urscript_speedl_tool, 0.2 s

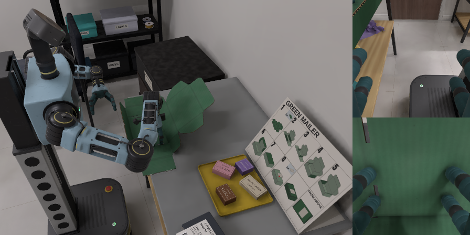R -116 1019 1024, 0 100 1, -28 -1 96, 74, tips 18 -45 131, 19 45 132, -19 45 132, -19 -46 131. L -384 997 1204, 27 35 -90, -96 0 -29, 98, tips 19 58 133, 19 -57 134, -19 -56 133, -19 56 133. Base. Camera 1815, -1 66 75, 100 2 0

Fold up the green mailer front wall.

speedl(in_tool([0.000, 0.000, 0.000, 0.00, 0.00, 0.00]), a=5) # right
rq_move(120) # right
set_thumb([0.004, 0.024, 0.000]) # right
set_index([0.000, -0.007, -0.006]) # right
set_middle([0.000, -0.027, 0.002]) # right
set_ring([0.000, 0.019, 0.000]) # right
speedl(in_tool([0.000, 0.000, 0.000, 0.00, 0.00, 0.00]), a=5) # left
rq_move(69) # left
set_thumb([0.000, -0.004, -0.004]) # left
set_index([0.000, 0.001, -0.001]) # left
set_middle([0.000, 0.002, -0.004]) # left
set_ring([0.000, -0.003, -0.004]) # left
set_base([0.000, 0.000, 0.00])
